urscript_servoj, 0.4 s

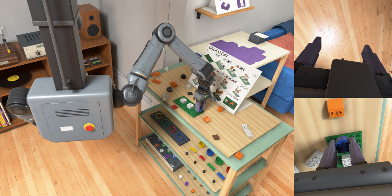R joints 137 26 102 110 42 28 98, 188 -666 844, 0 0 -100, -49 87 0, 30. L joints 19 -3 -8 82 0 -101 8, 535 176 602, 0 0 -100, 0 -100 0, 94. Torso joints 240. Base. Camera -819 -205 1755, 77 -11 -62, -12 -99 2
servoj([2.3956, 0.4530, 1.7878, 1.9120, 0.7355, 0.4904, 1.7077]) # right
rq_move(175) # right
servoj([0.3261, -0.0446, -0.1368, 1.4345, 0.0058, -1.7637, 0.1384]) # left
rq_move(0) # left
set_torso([0.240])
set_base([0.000, 0.000, 0.0000])

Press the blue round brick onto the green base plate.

servoj([2.3705, 0.4608, 1.8294, 1.9175, 0.7193, 0.4554, 1.7202]) # right
rq_move(203) # right
servoj([0.3260, -0.0451, -0.1359, 1.4345, 0.0056, -1.7635, 0.1376]) # left
set_base([0.000, 0.000, 0.0004])
